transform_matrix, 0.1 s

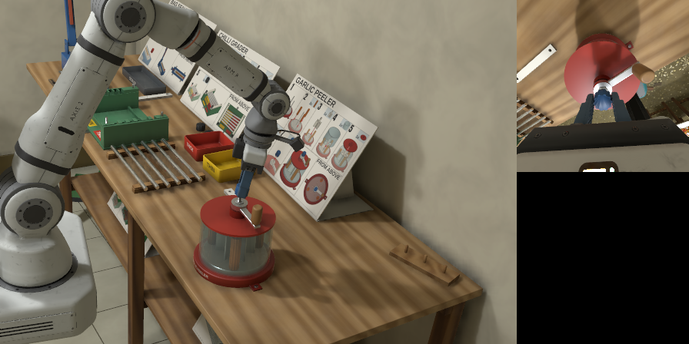R 516 67 207, -17 6 -98, -33 -94 0, 30. Camera 57 -1136 933, 34 82 -47, 94 -33 9
matrix: 0.927 -0.335 -0.169 0.516 -0.329 -0.942 0.063 0.067 -0.180 -0.003 -0.984 0.207; gripper: 0.030

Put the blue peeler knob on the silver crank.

matrix: 0.923 -0.335 -0.190 0.517 -0.328 -0.942 0.068 0.066 -0.202 -0.001 -0.979 0.201; gripper: 0.000
